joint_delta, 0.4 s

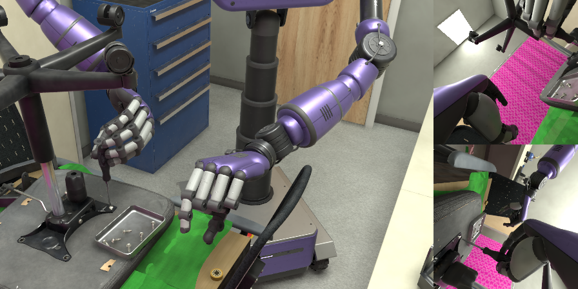R joints 2 92 -63 134 -61 -70 52, 534 -656 916, 71 -66 -22, 69 72 6, 26, tips 27 55 218, 37 107 220, 7 108 219, -21 102 213, -48 106 191. L joints 59 -15 -92 49 119 19 -68, 811 -474 846, 55 -51 -66, -27 64 -72, 45, tips 27 -33 218, 27 -132 220, 11 -76 130, -17 -70 116, -37 -68 104. Torso joints 507. Camera 1647 -705 1605, -81 26 -52, 29 96 2

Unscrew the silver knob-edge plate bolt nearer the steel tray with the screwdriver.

R541349549521654326310485t503528491i499482494m500491496r500500500 L500500500500499500501500t500500500i500501500m500500500r500499500l500499500
